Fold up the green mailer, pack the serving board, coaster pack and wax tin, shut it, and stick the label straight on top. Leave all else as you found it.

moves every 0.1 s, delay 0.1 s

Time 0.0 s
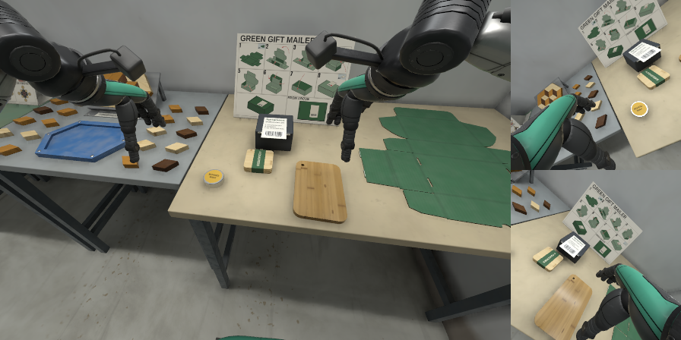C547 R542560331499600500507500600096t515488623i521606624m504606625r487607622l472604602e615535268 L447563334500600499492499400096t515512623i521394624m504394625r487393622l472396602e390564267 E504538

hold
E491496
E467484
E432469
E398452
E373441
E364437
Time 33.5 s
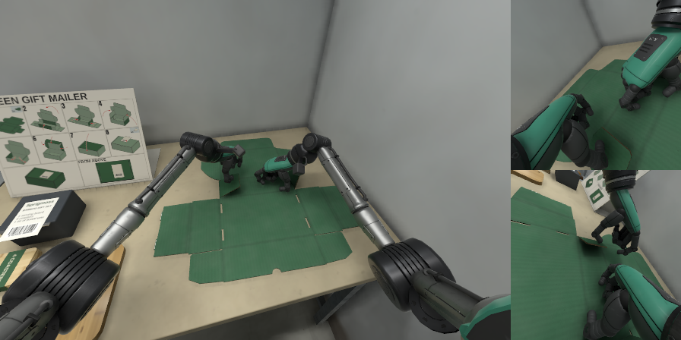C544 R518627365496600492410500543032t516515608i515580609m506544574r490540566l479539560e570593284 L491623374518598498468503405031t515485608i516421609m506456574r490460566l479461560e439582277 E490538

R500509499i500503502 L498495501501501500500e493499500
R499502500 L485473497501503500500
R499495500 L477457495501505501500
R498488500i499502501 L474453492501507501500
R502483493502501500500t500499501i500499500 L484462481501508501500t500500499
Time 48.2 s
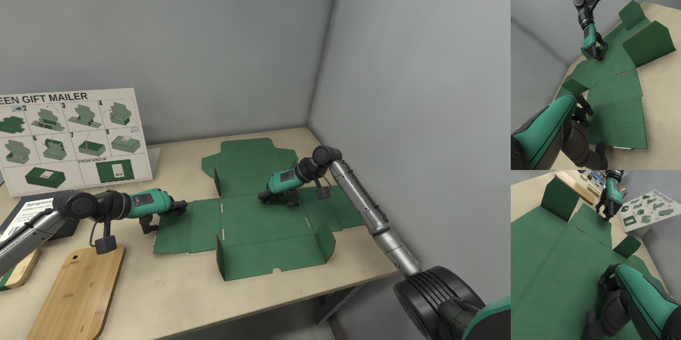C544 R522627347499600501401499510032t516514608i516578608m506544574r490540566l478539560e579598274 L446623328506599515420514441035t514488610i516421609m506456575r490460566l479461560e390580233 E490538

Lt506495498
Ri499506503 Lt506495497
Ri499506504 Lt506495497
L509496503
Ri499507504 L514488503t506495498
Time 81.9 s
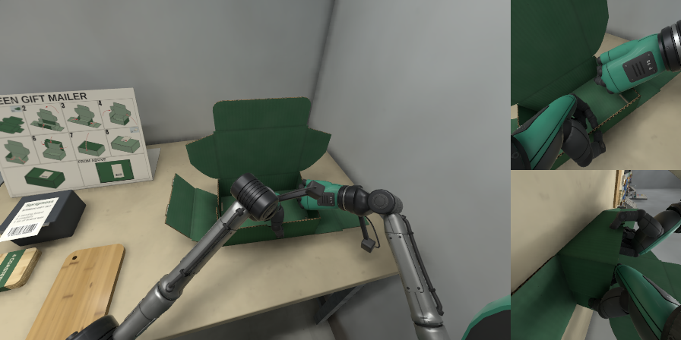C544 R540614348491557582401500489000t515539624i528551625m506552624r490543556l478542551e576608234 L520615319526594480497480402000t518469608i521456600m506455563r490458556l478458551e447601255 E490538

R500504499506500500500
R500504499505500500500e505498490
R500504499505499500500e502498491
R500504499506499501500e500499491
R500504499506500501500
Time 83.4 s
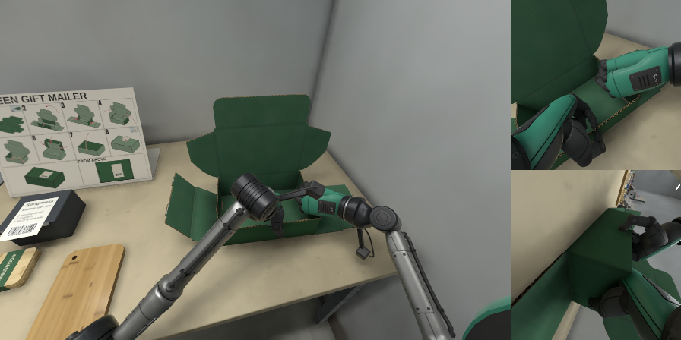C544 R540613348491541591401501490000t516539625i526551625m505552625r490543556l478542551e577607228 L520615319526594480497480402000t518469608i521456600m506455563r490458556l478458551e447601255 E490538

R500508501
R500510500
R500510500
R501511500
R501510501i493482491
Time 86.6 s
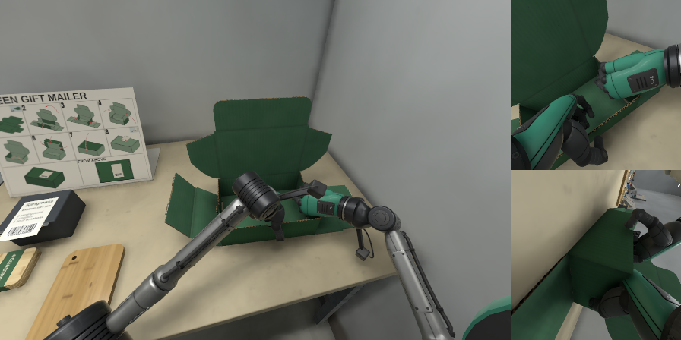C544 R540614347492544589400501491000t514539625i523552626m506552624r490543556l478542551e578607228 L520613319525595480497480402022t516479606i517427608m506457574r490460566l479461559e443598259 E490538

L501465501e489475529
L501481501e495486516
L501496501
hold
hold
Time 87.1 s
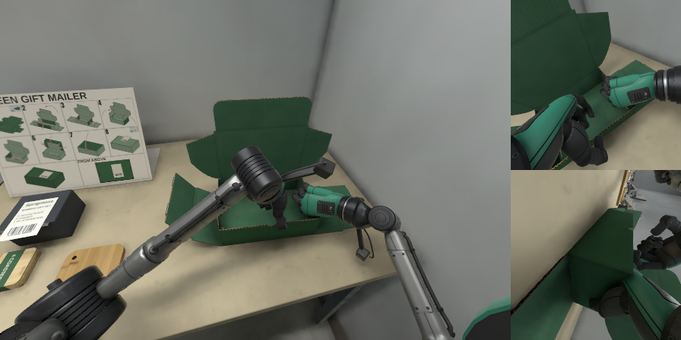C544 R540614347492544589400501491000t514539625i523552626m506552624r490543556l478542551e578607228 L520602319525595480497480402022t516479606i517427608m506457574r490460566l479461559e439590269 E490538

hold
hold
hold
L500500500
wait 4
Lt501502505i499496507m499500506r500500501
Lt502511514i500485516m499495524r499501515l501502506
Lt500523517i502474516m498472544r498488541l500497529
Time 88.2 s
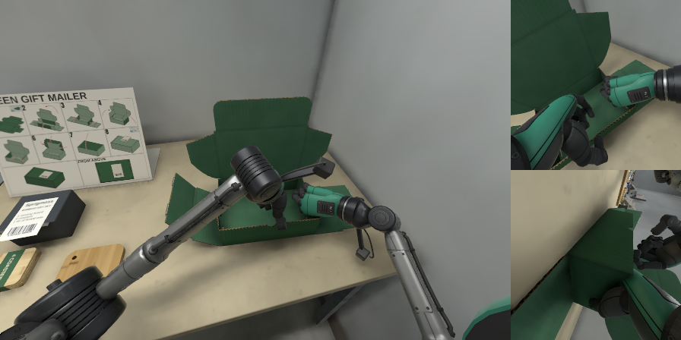C544 R540614347492544589400501491000t514539625i523552626m506552624r490543556l478542551e578607228 L520602318525595480497480402025t517480610i516424613m506457578r490460567l479462560e439590269 E490538

Lt499529510i503477508m498449543r496453553l496472547
Lt500521503i505488501m498445524r498440537l493443538
Lt498510499i503494499m501464506r499449512l492442513
Lt498504499i502496499m500483499r501476500l497466496
Lr500489499l500485493
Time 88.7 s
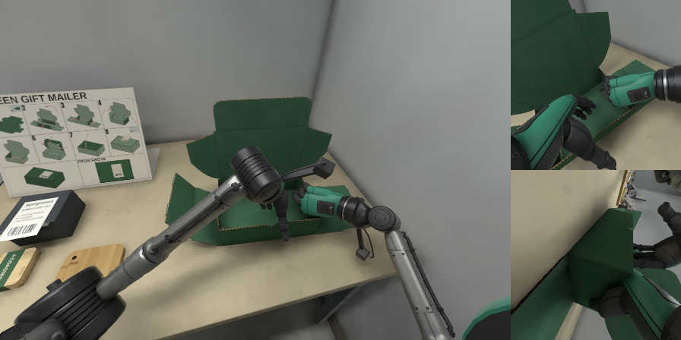C544 R540614347492544589400501491000t514539625i523552626m506552624r490543556l478542551e578607228 L520602318525595480497480402096t516511623i521395625m504397626r487400623l472406607e439590269 E490538

Lm500498500l500493496
Lr500498499l499494497
Lt500494501i500501500m500502500r500501499l499502501
L496497504503505501500t500488501i500506500m500508500r500507500l500508504e489494504
L489492507507512503500t500484501i500510500m500512500r500512500e477486509
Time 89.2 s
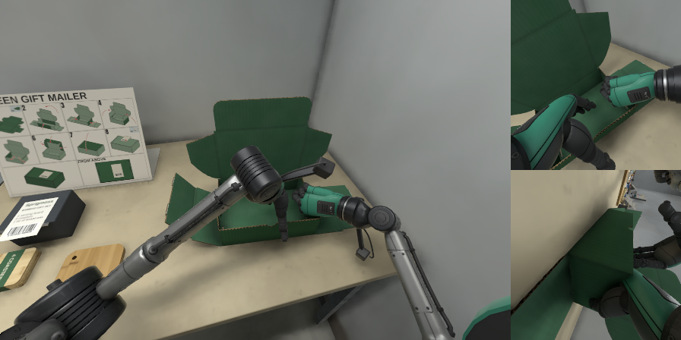C544 R540614347492544589400501491000t514539625i523552626m506552624r490543556l478542551e578607228 L520602318525595480497480402096t515511623i521398625m504394625r487394622l472398604e439590269 E490538

L484488509509516504500t500487500i500508499m500512500r500512500l501507503e472483509
L484488508509517504500t500487500i500509499m500512500r500511500l500509502
L484488508509517504500t500487500i500511500m500512500r500512500l500511501
L484489508509517504500t500486500i500513500m500512500r500512500l500512500e482495497
L484489509509517504500t500496500i500512500m500512500r500512500l500509500e483496496
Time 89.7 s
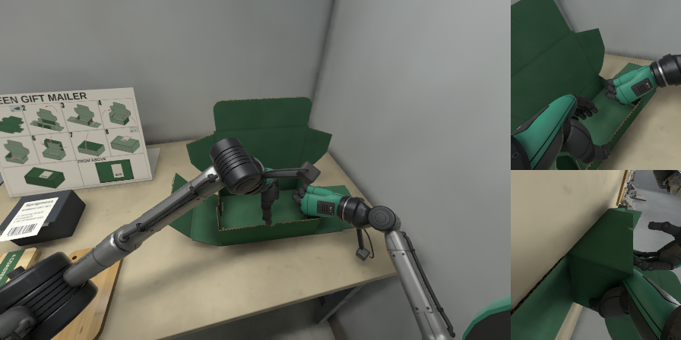C544 R540614347492544589400501490000t514539625i523552626m506552624r490543556l478542551e578607228 L512597322514598490471494405056t515487624i521416625m504415625r487414622l473417609e426583272 E490538

L484489509509517503500t500498500i500505500m500510500r500506500
L484489509509517504500t500498500i500505500m500505500r500505500l500503500
L483488508509517504500m500503500r500504500
L480489507508517503500t500501500i500501500m500501500
L476490505508517501500t501493499i500504499m500503499
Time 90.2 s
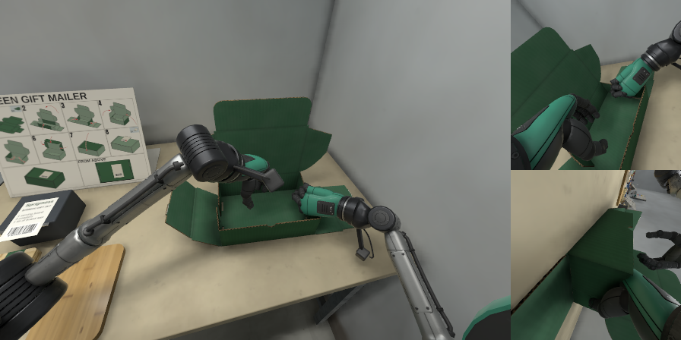C544 R540614347492544589400501490000t514539625i523552626m506552624r490543556l478542551e578607228 L503591327507600503444506417039t515481624i521426625m504426625r487425622l473425609e416580270 E490538

L468492503507518498500t501500500i501500500m501500500
L460493500505518496500t500493499i500503500m500501500
L454493498504518494500t499501501i500499501m500499501
L454493497504518493500i500499500
L453495497505517493500
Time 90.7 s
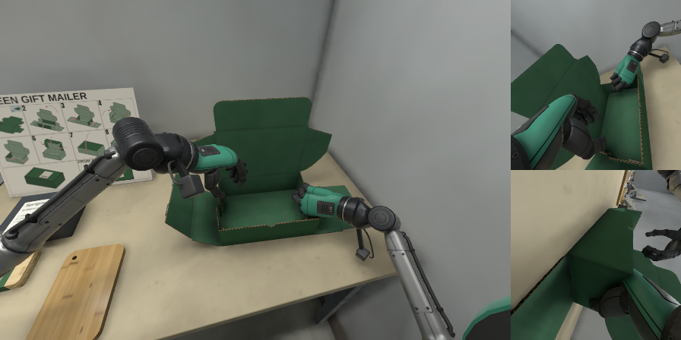C544 R540614347492544589400501491000t514539625i523552625m506552624r490543556l478542551e578607228 L487587327513599510424517437034t515477624i521428625m504427625r487426622l473425609e402577260 E490538

L452497498504516494500t500501500
L449501497503513494500
L447505496502511494500
L445509495502509493500
L445511495502509493500
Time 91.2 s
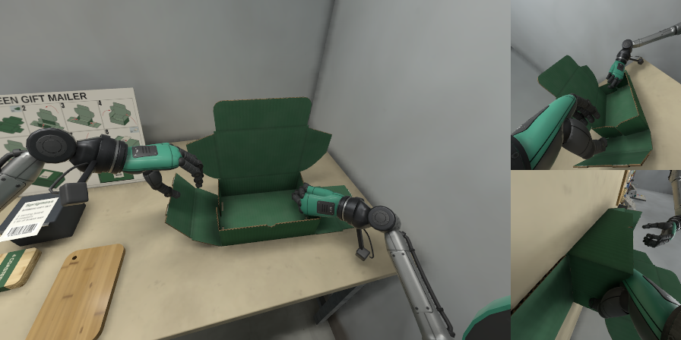C544 R540614347492544589400501490000t514539625i523552626m506552624r490543556l478542551e578607228 L460586325529595513413532461037t515479625i521427625m504427626r487426622l473425609e388573240 E490538

L450520496502510493500
L457530497502512492500
L472527499501509494500
L488514500500505497500
hold
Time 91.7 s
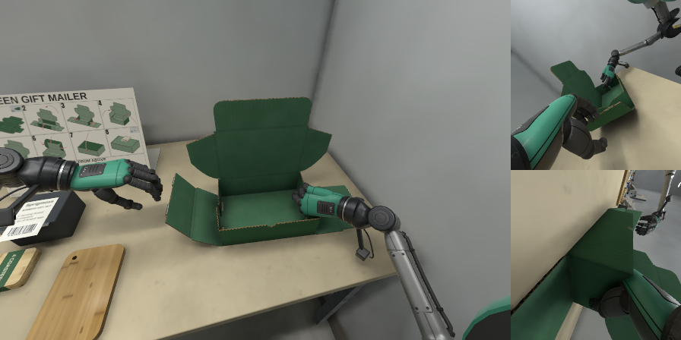C544 R540614347492544589400501490000t514539625i523552626m506552624r490543556l478542551e578607228 L440595323542590513414544476037t515479625i521427625m504427626r487426622l473425609e388575234 E490538

hold
hold
R500509502506499501500 L509520503500501497500
R500508502507499501500 L518535505501503494500
R501508503509499501500 L526532505502503489500
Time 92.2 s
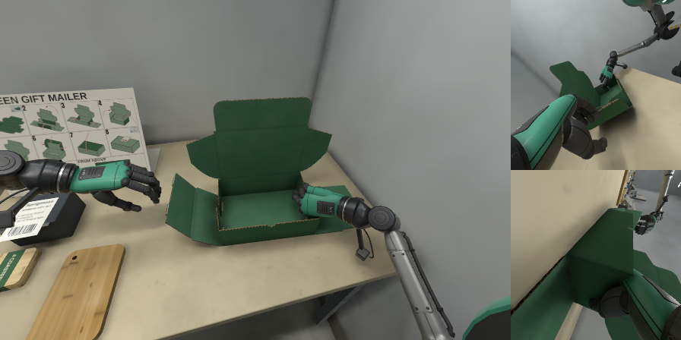C544 R540614348492543590400500490000t514539625i523552626m506552624r490543556l478542551e578607228 L442600323545589512414547478037t515479625i521427625m504427626r487426622l473425609e390579235 E490538

R501508503509499501500 L529513506503502486500
R501508502508499501500 L532498505504501483500
L534492505504500483500
L535491506503500485500
L537493507503500488500
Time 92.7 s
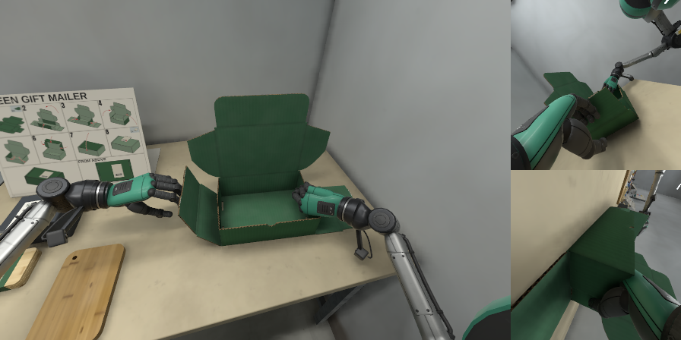C544 R540613348492540591400500491000t514539625i523552626m506552624r490543556l478542551e578607227 L456603325564575515427566483037t515479625i521427625m504427626r487426622l473425609e398588236 E490538

L538496507502500492500
L538499506501500496500m500500499
L536502506500500502500e508503509
L532503506499500507500
L525505505497500513500
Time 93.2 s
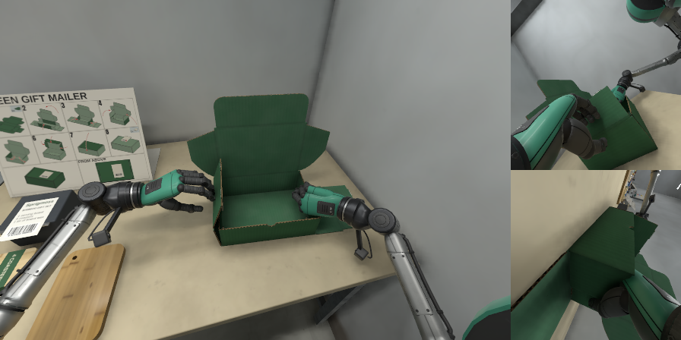C544 R540613348492540591400501491000t514539625i523552626m506552624r490543556l478542551e578607227 L476601328572568517434573485037t515479625i521427625m504427625r487426622l473425609e406593241 E490538

L519506504496499516500m500500501
L514506502496499518500i500498501
L511507502496500519500
L508511503495501519500i500498501
L507515504495502518500i499500500
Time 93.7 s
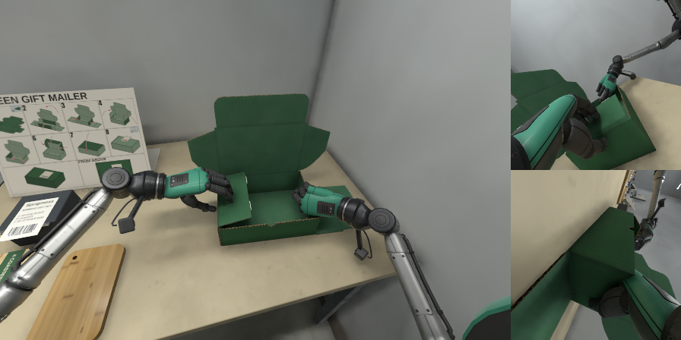C544 R540613348492540591400501491000t514539625i523552626m506552624r490543556l478542551e578607227 L482604329552584512418554481037t515479625i521427626m504428625r487426622l473425609e404589247 E490538

L505520503492503516500i500501500m500498501
L504521503489503514500
L503521502486502512500
L502519501484501511500
L502519500484501511500m500502500
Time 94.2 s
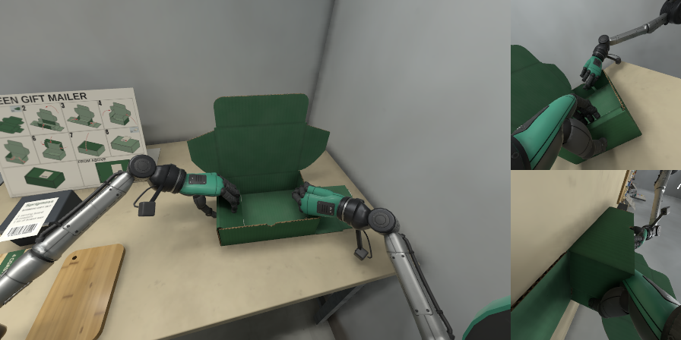C544 R540613348492540591400501491000t514539625i523552625m506552624r490543556l478542551e577607227 L484613329529596496406528480038t515479625i521427626m504425626r487426622l473425609e407584257 E490538

L502517500485502510500
L502511500490502507500m500502499
Lr500502500
hold
hold
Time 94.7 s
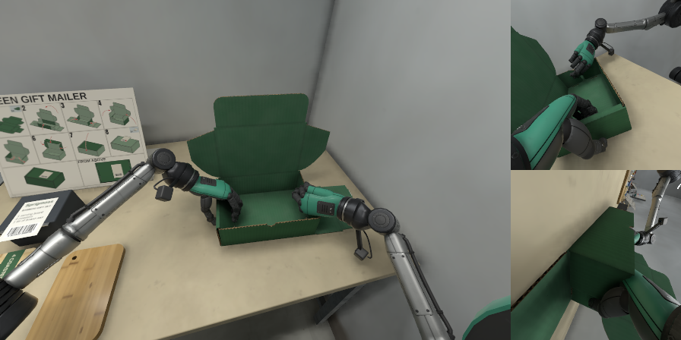C544 R540613348492540591400501491000t514539625i523552625m506552624r490543556l478542551e577607227 L484620328516596477403510478037t515479625i521427626m504427625r487426622l473425609e412582265 E490538

L500502501t500495500i500506500r500501500l500505500
L500503502m500500501
L499503502t500495500i500507500m500499500r500500499l500505500
L499503501t500495500i500501499m500499500r500500499l500499500
L498503501t501494498i500505498m500503499r500501500l500501500
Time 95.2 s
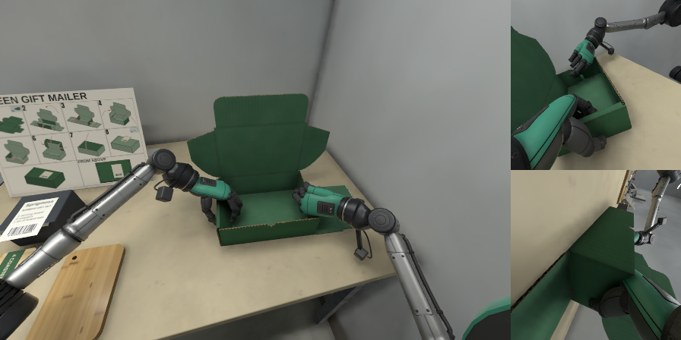C544 R540613348492540591400501491000t514539625i523552625m506552624r490543556l478542551e577607227 L483620328516596477403511478030t515475625i521433626m504427625r487426621l473429609e412582265 E490538

L498503501t502480493i499513496m500507498
L498502501t503468486i499521493m500511497r500504500
L498502501t504467485i499520493m500509497r500505499l500502500
L499501501t504469485m500507498r500505499l500502500
L499501501t503469485i499514495m500504499r500504499l500502500
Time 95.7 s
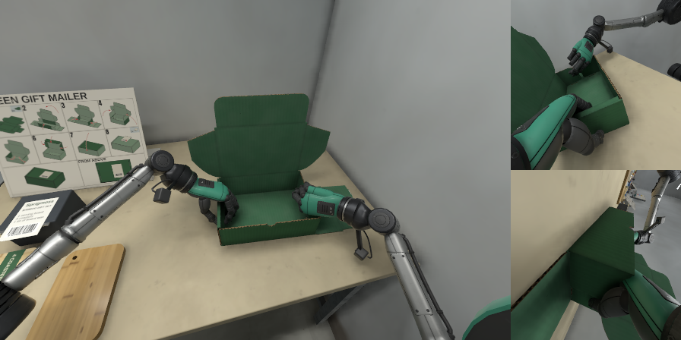C544 R540613348492540591400501491000t514539625i523552626m506552624r490543556l478542551e578607227 L482621328515596477403510479009t516464622i521443623m504438622r487431621l472431609e412582264 E490538

Li499515495m500504500r500503500l500502500
L500501501t503470485i499516494r500503500l501502500
Lt503470485i499517494m500504500l501502500
Lt503469484i499517493m500504499r500503500l501502500
Li500519492m501505498
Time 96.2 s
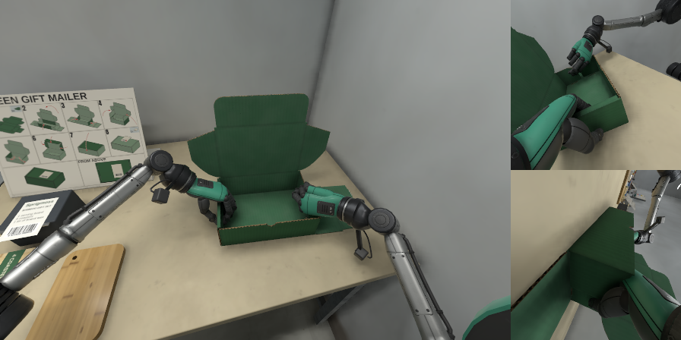C544 R540613348492540591400501491000t514539625i523552626m506552624r490543556l478542551e577607227 L481621328514596477403510480004t515462622i519444624m504441622r487436620l473433609e411582264 E490538

L501502502t504468484r500503500
Lr500503500l500501500
hold
Lm500505498r500503500l500501500
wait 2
L501505502r501503499l500502500
L501510502
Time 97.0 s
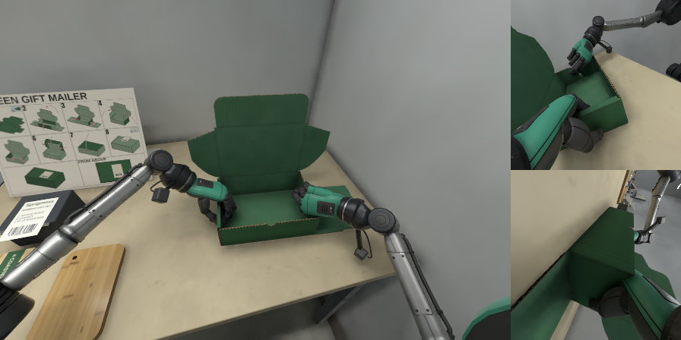C544 R540613348492540591400501491000t514539625i523552626m506552624r490543556l478542551e577607227 L481621328514596477403510480004t515462623i518444624m505442622r488441621l472435609e411582264 E490538

L501514502
L500518502t505467482m500504499r500503499l501502500
L500521502
L500522501
Ll501502500
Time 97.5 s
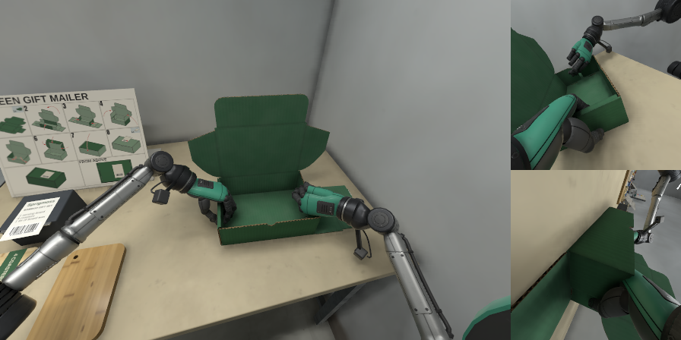C544 R540614349492539592400501491000t514539625i523552626m506552624r490543556l478542551e577607229 L481622329515597479403511480003t517462622i518444624m505442623r488441620l472438609e412582265 E490538

hold
L501520501
L501519501
Ll501502499
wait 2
L501515501t502473488i502515494m500502499r500502500l501500500
L501512501t501478491i502512496m500501500r500501500
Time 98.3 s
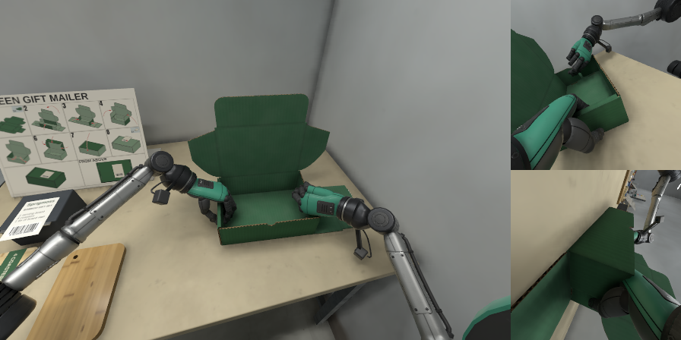C544 R540613349492540592400501491000t514540625i523552626m506552624r490543556l478542551e578607229 L481622329515597479402510480003t517462622i519444624m505442623r488441621l472439609e412582265 E490538

L501508501t501482493i501510496m499500500
L501506500t500484494i500509496m500499500
L501505500t500486495i500508497m500499500l499500500
Lt500487495r500501500
Lt500488496i500507498
Lm500499501l501500500
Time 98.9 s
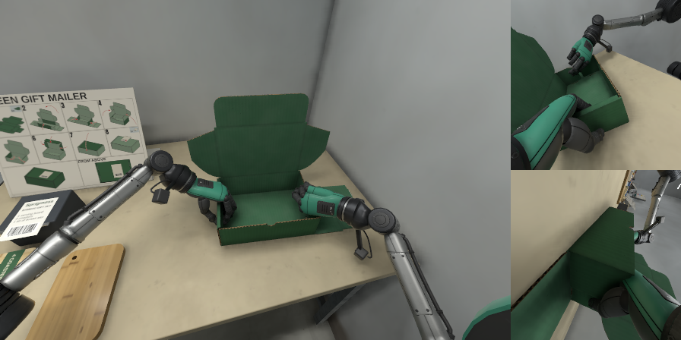C544 R540613348492540591400501491000t514540625i523552626m506552624r490543556l478542551e577607227 L481622328514597478403510479006t517463623i521444625m504440624r488441621l473438609e411582264 E490538

Lt500489497i499506498
Li499506498
hold
L501508501l499500500
L501513501
L500517500i500505498
L500520500t500489497i500505498
L500521500
L500522499
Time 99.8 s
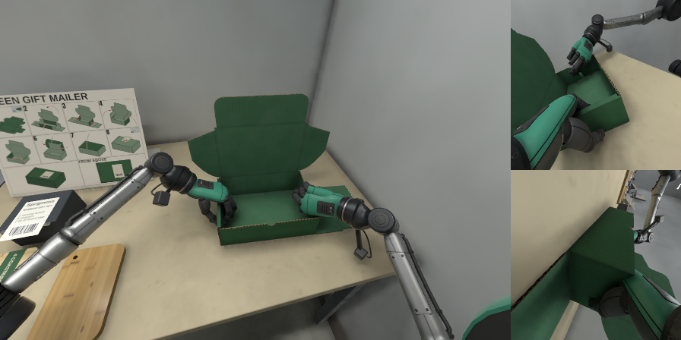C544 R540613349492539592400501491000t514540625i523552626m506552624r490543556l478542551e577607228 L481623329515597480403511480007t517464623i521444625m504440624r488441621l472438609e412583264 E490538

L500521499
Lt499488496
hold
L499520498
hold
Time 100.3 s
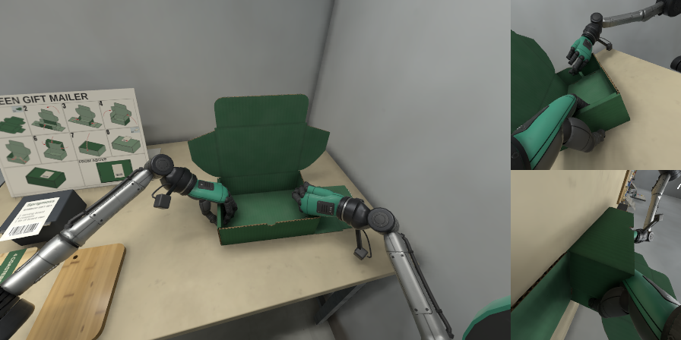C544 R540614349492540591400501491000t514540625i523552626m506552624r490543556l478542551e577607228 L481623330515597483403511480007t517465624i521445624m504440624r488442621l471438609e411583264 E490538

hold
R499508501t502514495i499493497m500495497 L500515499t499494498i500502499l501500500
R499507501t499500500i500499500m500499500 L500509499t500501500i500501500l501500500
R499506501t500499500i500501500m500501500 L500504499i500499500m500499500r500499500l500499500
R500505501t500499500i500502500m500502500 L500500500t500501500i500498500m500498500r500498500l500498500
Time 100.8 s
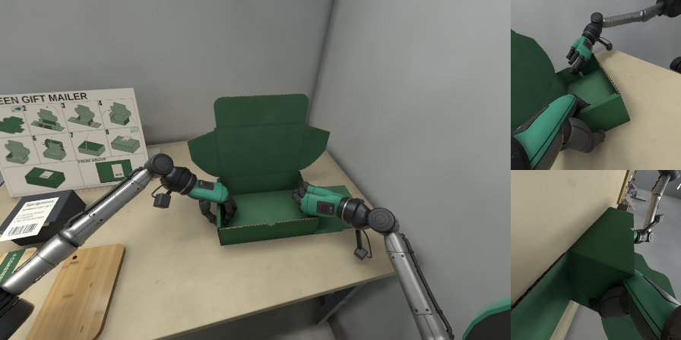C544 R540613348492539592400501491001t514537625i524553626m506553625r490543556l478542551e577607227 L481623329515597481403511479009t517466624i521444625m504439624r488441621l471438609e411583263 E490538

R500504501t500499500i500502500m500503500 L500500500t500501500i500497500m500497500r500497500l500497500
R500501501t500498500i500503500m500503500 Lt501502500i500497500m500496500r500496500l499497500
R500488501502499501500t500493499i499509500m500509500r500498503l500499503 L500501500t500509500i500489501m500491501r500490500l500493500
R501475501499499500500t500488499i500515500m500514501r500497504 L500498501498500500500t499514500i500484501m500486501r500486500l502485500
R502473501492500500500t501486500i500515500m500515501r500498506l501498506e507500517 L501481501503500500500t498518501i500480501m500483501r500482500l502480500
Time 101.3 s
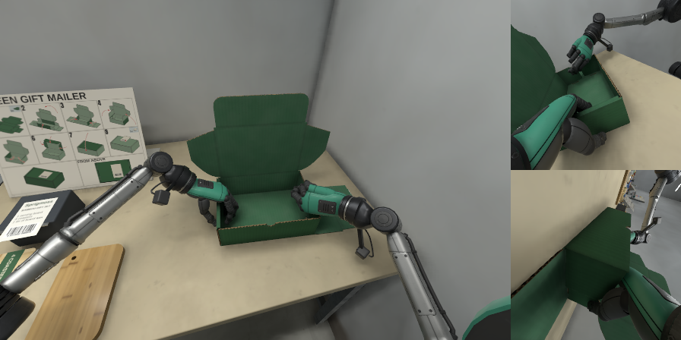C544 R540610348491538592401500490012t514533625i523559626m506560624r490542558l478541552e578606227 L481622328515596478403510479023t517472624i521436625m504432625r488433621l471431609e411583263 E490538

R504481499485500499500t501491500l501499504e508499524 L502461502508500500500t498514500i500485500m500487500l501483499
R505487499481500498500l500500502 L503448502512499500500m500494500r500492500l501493500
R505488499480500498500r500500502l500500502 L509450502512499502500
R505490499480501498500r500500502l501499502 L527468505509499506500l500502500
R505489499480501498500r500500502l501499503 L546487509505499510500t500501500
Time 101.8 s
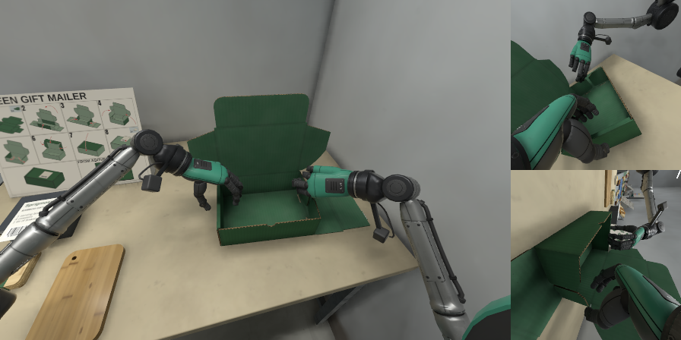C544 R542602347492562578401500489036t515522624i523572626m506573625r490540563l478539557e583605239 L484602330513599494403512479056t515489624i521417625m504417625r488417621l473413609e407578264 E490538

R505490500479500498500r500500502 L553502511503499512500
R505490500480500498500 L548510510503498511500
R503493500487500498500 L529528506
L511545501
L499551499501500500500
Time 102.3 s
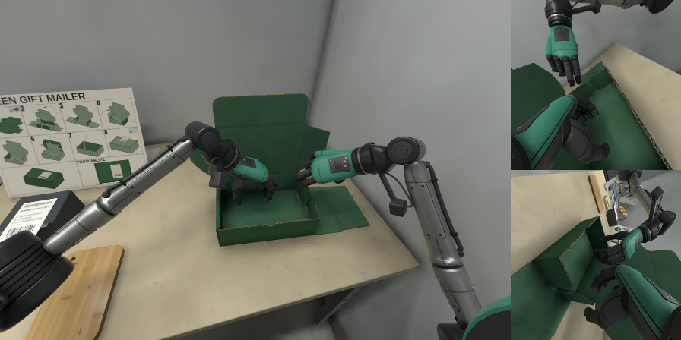C544 R544598345494582557401500490036t515521624i523572626m506573625r490540566l479539560e588600256 L503611334497600498403497478057t515489624i521417625m504417625r488417621l472415609e422578274 E490538

L498545499
L499537500
L500529500
L499519500
L497518499i500496501
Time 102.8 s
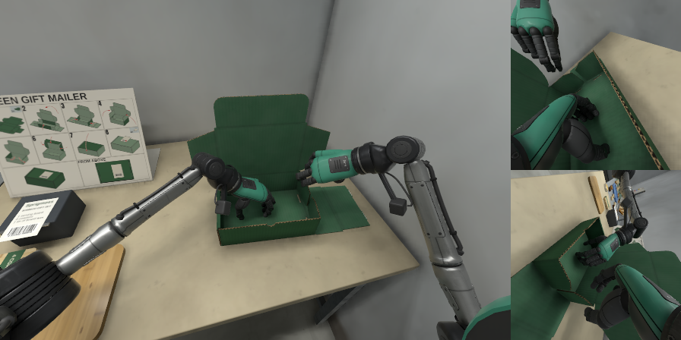C544 R544598346494582557401500490036t515521624i523572626m506573625r490540566l479539560e588601257 L504624335500600501402500478054t515489624i521421625m504420625r488417621l472415609e423582272 E490538

Lm500497501
Li500495501m500496501
Li500494501
Li499493501m499495501
hold
Li500492501m500494501
R500501503 Lt501500501i500491501
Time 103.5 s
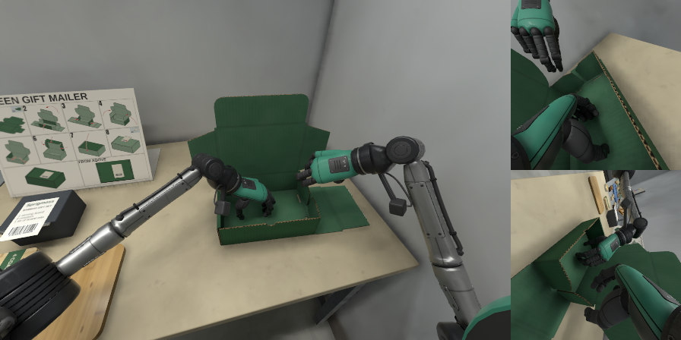C544 R544598346494582557401500490036t515521624i523572626m506573625r490540566l479539560e589601257 L504624335500600501402500478055t514489624i521420625m504418625r488417621l472415609e423583272 E490538

hold
Li500490501
Lm500496501
Lt501502500i500490501
Rt500499500i500502500m500499500 Li500489501
Rt500492501i499510501m499490495 Lm499497501
Rt500480501i496522501m499475477 Li500488500
Rt500472499i494525499m499475462 Li499487500
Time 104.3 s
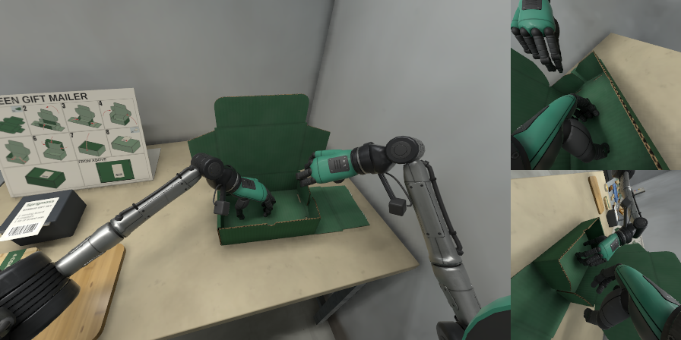C544 R544598346494582557401500490041t515517625i523579627m506566622r490540566l479539560e589601257 L504623335501600501402501478055t515488624i521420626m504415625r488417621l472415609e423583272 E490538

Rt500475497i495520497m498485462 Lt501503500m500499501
Ri496513497m500494477 Li500486500
Ri497507498m501498491
Rt500498500m501499494 Li500485500
Ri498500500m501500495 Lt502503501m500500501
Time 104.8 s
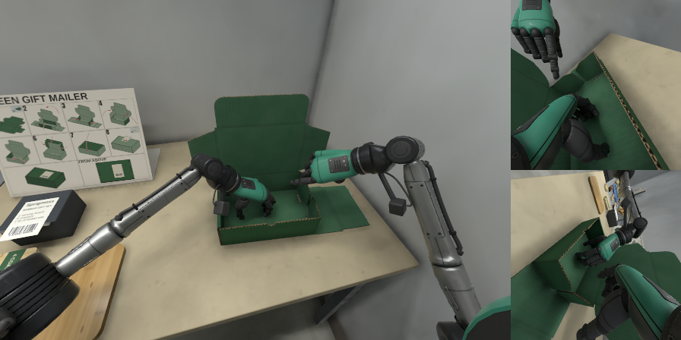C544 R544598346494582557401500490072t515488623i516606624m506543578r490540566l479539560e589601257 L504623335501600501402501478056t515488624i521420626m504415625r488417621l472415609e423583272 E490538

Li500484499
Lt502504500
Li500485499m500501501 B500503499
R500501502 Lt501500500i500496500m500500501 B499510496
Lt500491500i500508501m500500501 B498521493
